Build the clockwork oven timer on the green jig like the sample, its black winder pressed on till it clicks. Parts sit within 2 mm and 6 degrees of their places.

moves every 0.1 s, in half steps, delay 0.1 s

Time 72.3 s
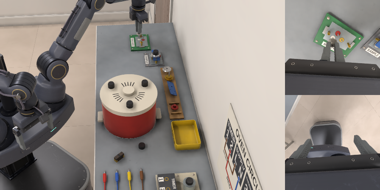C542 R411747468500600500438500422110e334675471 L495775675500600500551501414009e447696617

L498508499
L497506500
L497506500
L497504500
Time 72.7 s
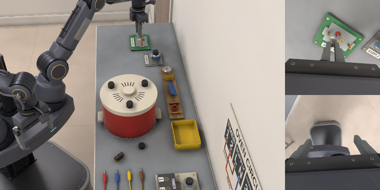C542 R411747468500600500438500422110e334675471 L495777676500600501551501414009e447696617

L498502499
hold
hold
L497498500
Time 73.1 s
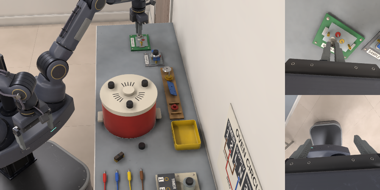C542 R411747468500600500438500422110e334675471 L495778675500600500551501414009e448696617

L497500500
L497504500
L497510500
L497516500
L497518500
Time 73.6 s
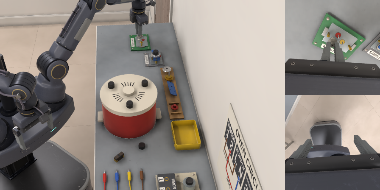C542 R411747468500600500438500422110e334675471 L495780675500600500551501414009e448697618

L498514499
L498510499
L498506499
L497504500500500500508
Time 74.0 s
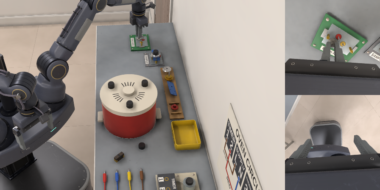C542 R411747468500600500438500422110e334675471 L495783675500600501551501414009e448697618

hold
hold
hold
hold
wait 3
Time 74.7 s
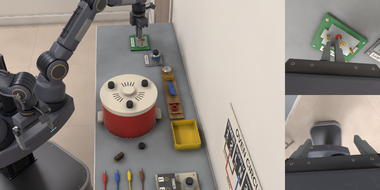C542 R411747468500600500438500422110e334675471 L495783676499600500551501414015e449698618

L498498499
hold
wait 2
L498478499500500500505
L498456496
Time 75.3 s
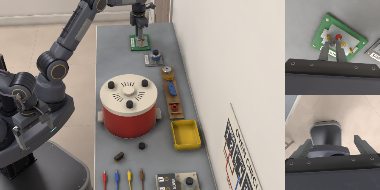C542 R411747468500600500438500422110e334675471 L495783675499600501551501414017e449698618

L503436480501506498500
L511430458500514500500
L519442428500520500500
L528462404500522500500
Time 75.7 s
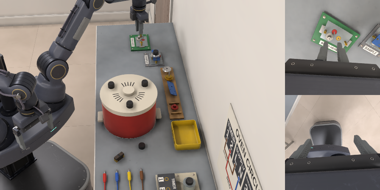C542 R411747468500600500438500422110e334675471 L497770670500600501546501411022e445691612

L530480393500524500500
L532488390498524499500
L532492390498526499500
L531492391500526500500
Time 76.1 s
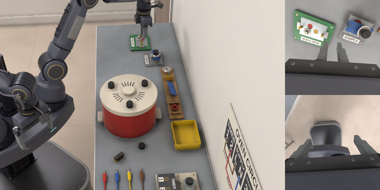C542 R411747468500600500438500422110e334675471 L503767650500600501532501405022e441686606

L531490391500526500500
L531490391499526502500
L532490390497528500500
L532492390500530500500
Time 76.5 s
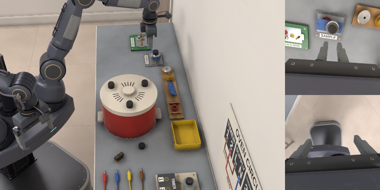C542 R411747468500600500438500422110e334675471 L511765625500600501511501401022e440683601

L530492393500528500500
L531492389498528499500
L530492393498528499500
L531490391500530500500
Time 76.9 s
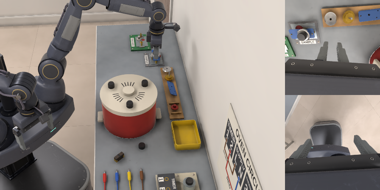C542 R411747467500600500438500422110e334675471 L518764602500600500490500400022e443684597

L532490390500528500500
L532492393500526500500
L532492393498526499500
L532492390498528499500e545526469
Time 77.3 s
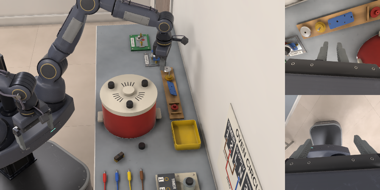C542 R411747467500600500438500422110e334675471 L525762579500600501470501405022e451687591

L531492391498526499500
L530496396500524500500
L526520403500524500500
L522546418500522500500
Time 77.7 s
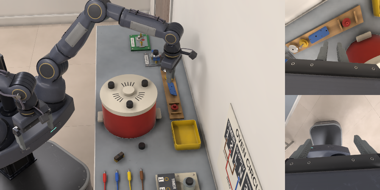C542 R411747467500600500438500422110e334675471 L533762556500600500453500412022e461694583

L514566447498518499500
L507570472498516499500
L501558493498510499500
L500542497500506500500
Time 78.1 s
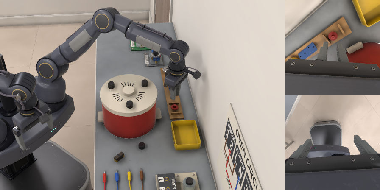C542 R411747467500600500438500422110e334675471 L535775546500600500442500419022e466700579

L498520499
hold
hold
hold
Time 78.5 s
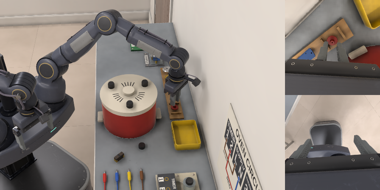C542 R411747467500600500438500422110e334675471 L536780546500600500440500420022e467701578

L499510502
L499522502
L499526502
L499518502
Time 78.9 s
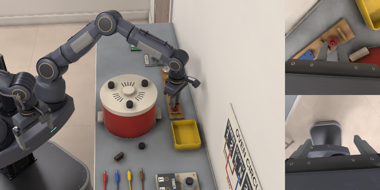C542 R411747467500600500438500422110e334675471 L536783546500600500440500420022e468702578

L499508502
hold
hold
L497498500498500499486
hold
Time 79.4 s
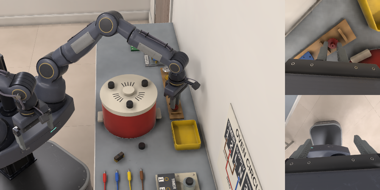C542 R411747467500600500438500422110e334675471 L536785546500600500440500420022e468702579

L497498500500500500500
hold
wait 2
L500498500500500500497
hold
